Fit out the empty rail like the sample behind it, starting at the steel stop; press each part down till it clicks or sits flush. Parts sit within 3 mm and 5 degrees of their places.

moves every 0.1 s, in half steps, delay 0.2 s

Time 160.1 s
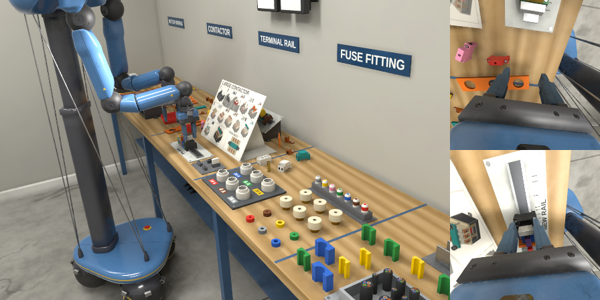C522 R443674722500600501409500458039e364620709 L418666780498600500405498470062e350620818

R500496500 L503480597500536502500
R500480498 L505480595500534500500
R502462498 L505480595500534496500
R507440509500500496500 L507480595503534492500
R512424519501500494500 L507480595505534492500
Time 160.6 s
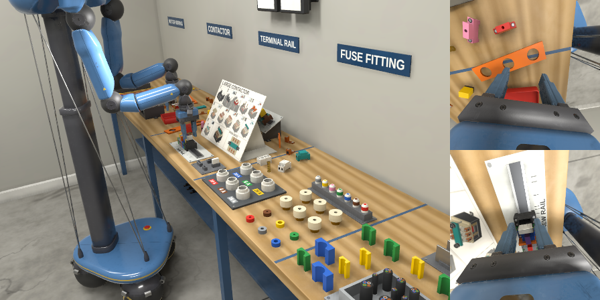C522 R443669722500600501409500458039e365619709 L419660806497600499400497502062e344620816

R515418528501500490500 L507480595507534493500
R517422532501500486500 L507480595511534495500
R513438527503500490500 L505480595512534497500
R510458519503500494500 L505480595512534499500
R505478511 L507480595514532501500
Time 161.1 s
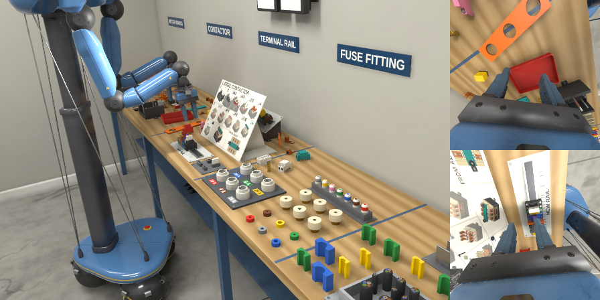C522 R447649728509600502410509458039e368619711 L420655832503600505406501534062e344620811

L507480595516532504500
R500500500 L505480595516532506500
L503480593513532507500
L503478593511532509500
L503480589511530511500
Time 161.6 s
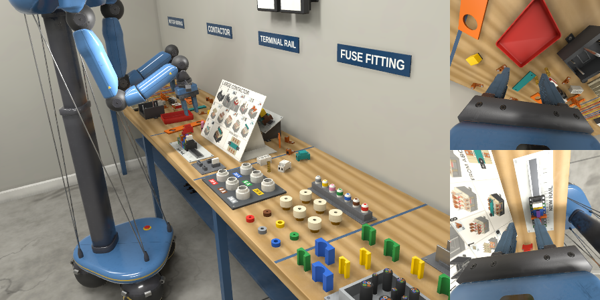C522 R447646730510599503410511458039e369618711 L422649860503599516423492563062e354621813

L503484571509524511500
L503488549505516509500
L502494524504508504500
L499498508
hold
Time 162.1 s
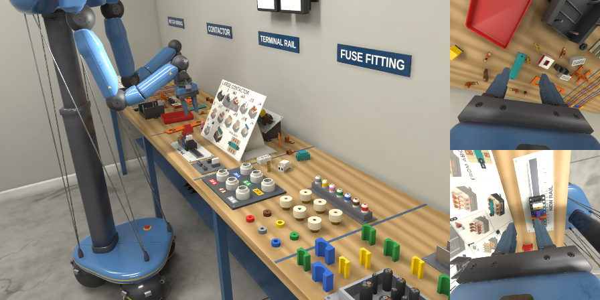C522 R447646730510599503410511458039e369618711 L422646874499598521436483575062e363620819

hold
hold
B501497500
B503492500
B504486500
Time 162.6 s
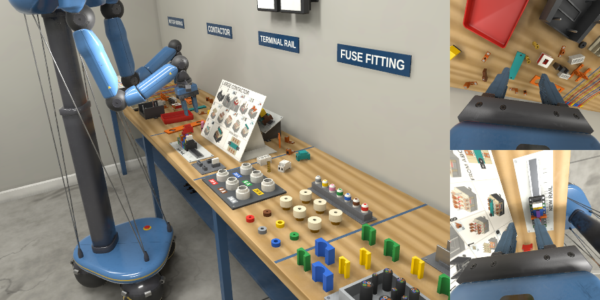C522 R447646729510599502410510458039e369618711 L422646874499598521435483575062e363620819

B506481500
L501496492 B508475500
B510470500
B511465500
B513461500
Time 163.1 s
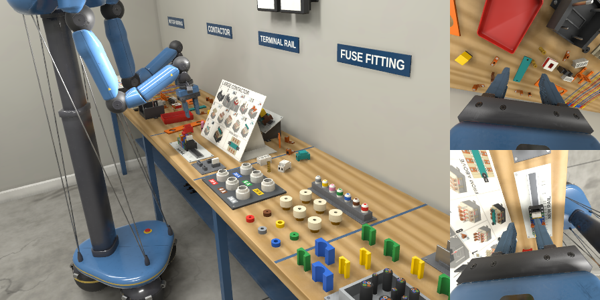C522 R450646718510599502410511458039e372618699 L425646862499598521435483574062e366620807

B514456500
B516452500
B517448500
B518445500
B519442500
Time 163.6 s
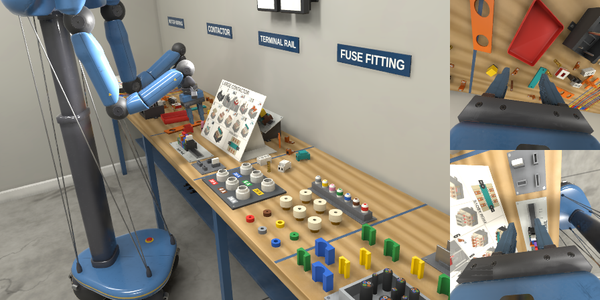C522 R457646692510599502410511458039e379618673 L432646836499598521435483574062e373620781

B520439500
B520437500
B521435500
B522433500
B522432500
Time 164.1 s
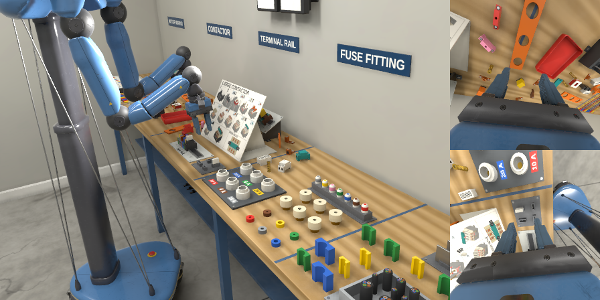C522 R467646653510599503410511458039e388618638 L441646797499598521435483574062e382620745

B522432500
B522432500
B522433500
B521434500
B521435500
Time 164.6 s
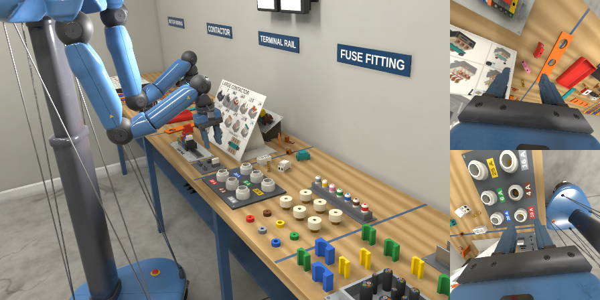C522 R476646617510599503410511458039e398618599 L450646761499598521435483574062e392620706

B521436500
B520438500
B519441500
B518445500
B517448500
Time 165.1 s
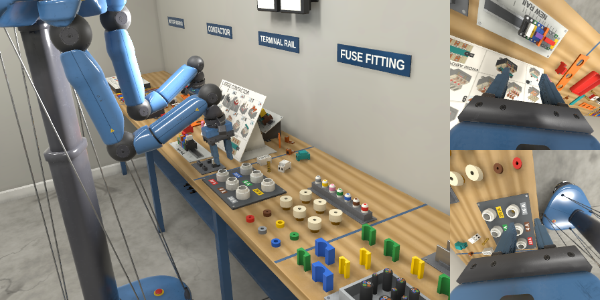C522 R486646578510599503410511458039e407618563 L460646722499598521435483574062e401620670

B516452501
B514456501
B513460500
B511464499
B510470500
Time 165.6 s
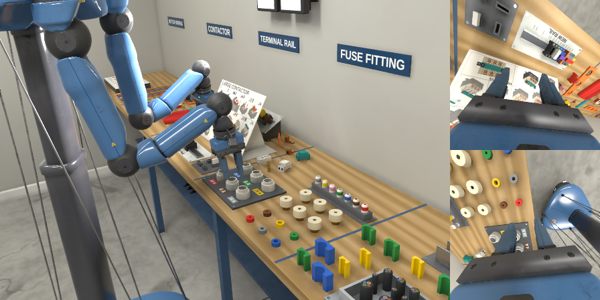C522 R492646552510599503410511458039e413618536 L467646697499598521435483574062e407620644

B508475500
B507480500
B505486500
B503492500
hold
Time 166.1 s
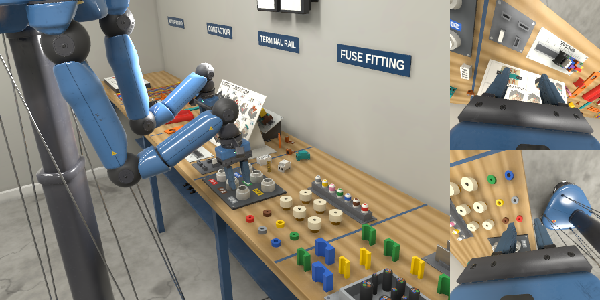C522 R495646540510599503410511458039e417618523 L470646685499598521435483574062e411620630

B502499500
B506498500
B511496500
B515495500
B519493500
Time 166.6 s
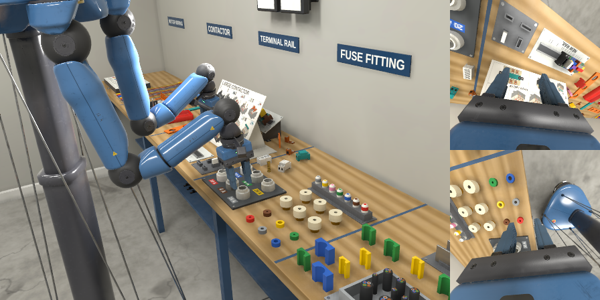C522 R497646540511599502410511458039e419618521 L471646685499598521435484574062e413620629

B523492500
B526491500
B529491499
B531490499
B533489500
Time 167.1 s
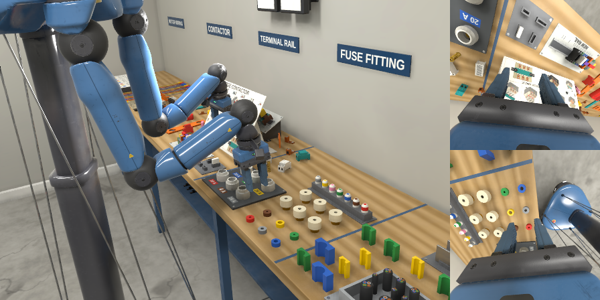C522 R512646533510599503410511458039e432618516 L487646678499598521435483575062e426620623

B535488500
B537488500
B538488500
B538488499
B537488499
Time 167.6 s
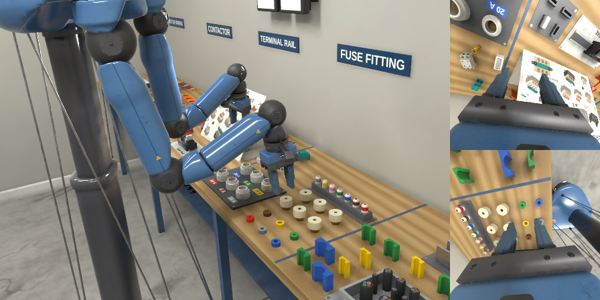C522 R532646525510599503410511458039e452618508 L507646670499598521436483575062e446620615

B537488500
B536488500
B534489500
B532489499
B530490499
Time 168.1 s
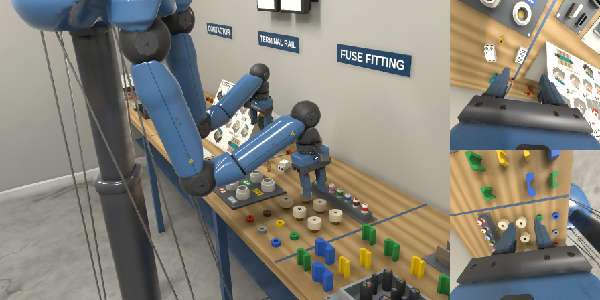C522 R550646518510599503410510459039e472618500 L525646662499598521436483575062e466620607

B527491500
B524493500
B520494500
B516495500
B512496500
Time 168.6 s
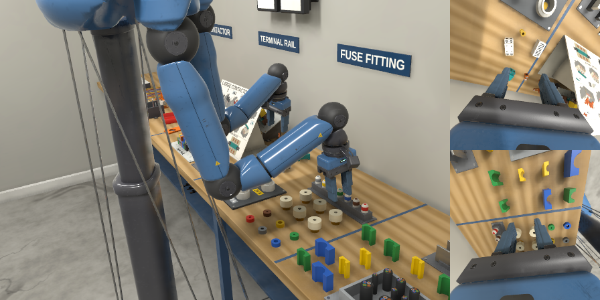C522 R564647512510599503410510459039e486618494 L539646656499598521436483575062e480620602

B508497500
hold
hold
hold
hold
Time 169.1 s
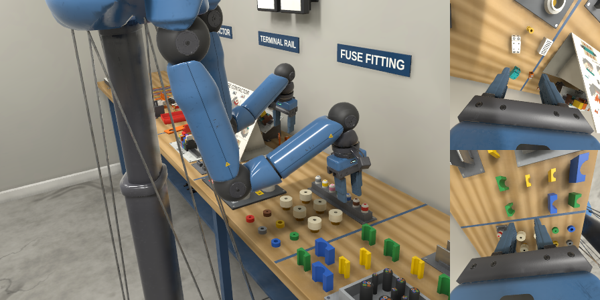C522 R567646510510599503410510459039e489618492 L543646655499598521436483575062e484620600

hold
hold
hold
R500506500e500506500 L500506500e500506500
R498518500e500520500 L498518500e500520500
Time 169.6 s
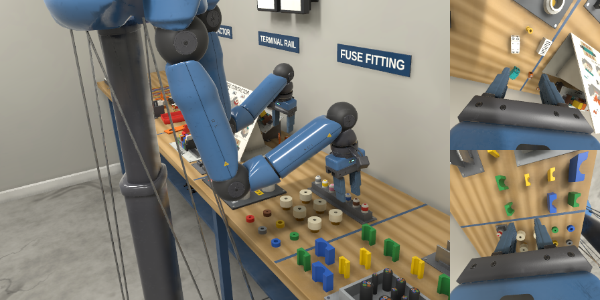C522 R568647511510599503410511459039e489618492 L543646655499598521436483575062e484620600

R498534500e500534500 L498534500e500534500
R500546500e498540500 L500546500e498540498
R500550500e496540500 L500550500e496540498
R500544500e498540500 L500544500e498540500
R500538500e500540500 L500538500e500540500
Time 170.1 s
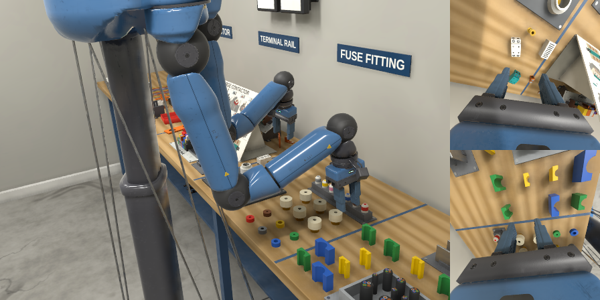C522 R567657511510599503410510459039e489627492 L543656655499598521436483575062e483629600

R500538500e502540500 L500538500e500540500
R500534500e502540500 L500536500e502540500
R500524500e506538501 L500524500e506538503
L500508500
hold
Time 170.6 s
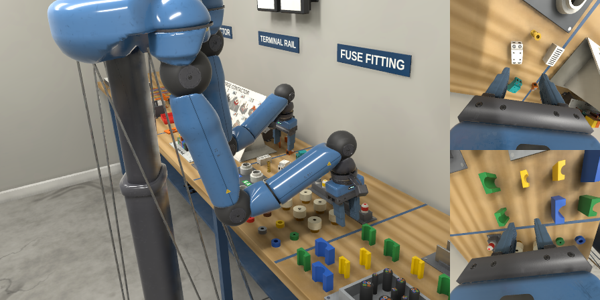C522 R567667511510599503410511459039e489638492 L543666655499598521436483575062e484640600

hold
hold
hold
L508498517500506502500
L518498538501514506500
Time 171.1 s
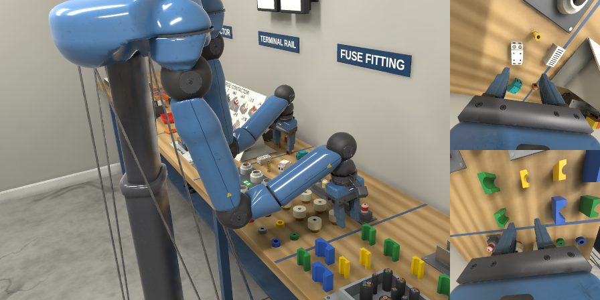C522 R567666511510599503410511459039e489639492 L543666655499598521436483575062e484641600

L525500557499522512500
L527502571496526516500
L524506579496528518500
L520508580494528520500
L513510576490526519500
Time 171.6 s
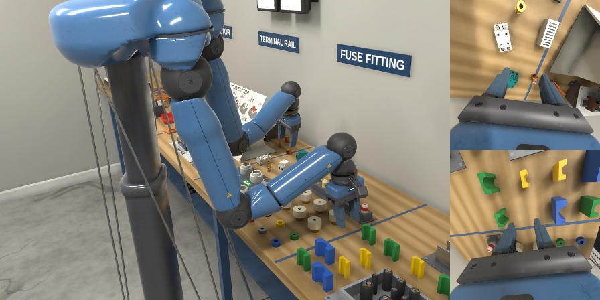C522 R567667511510599503410511459039e489639492 L549667674490598519458478588062e497637612

L505510573488524519500
L499510570486524519500
L495508568484522519500
L489506567484522519500
L483502567484522519500
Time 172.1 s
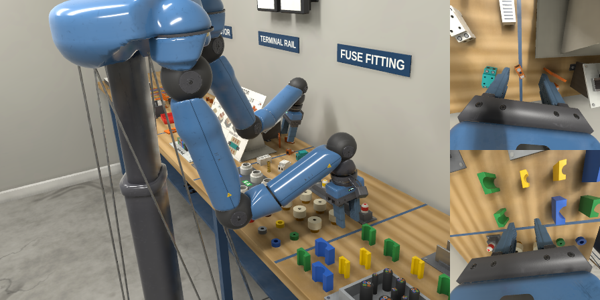C522 R567667511510599503410511459039e489639492 L550670692477597510481485597062e509628629

L477500570484524517500
L473496574485526513500
L472494564489522507500
L478494544493514505500
L488496523498508504500
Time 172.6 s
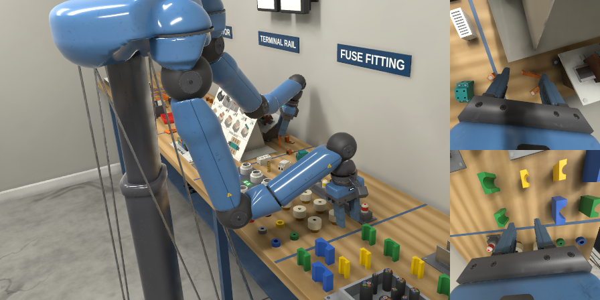C522 R567667511510599503410511459039e489639492 L544669711465594503504499600062e516615646

hold
hold
hold
hold
hold
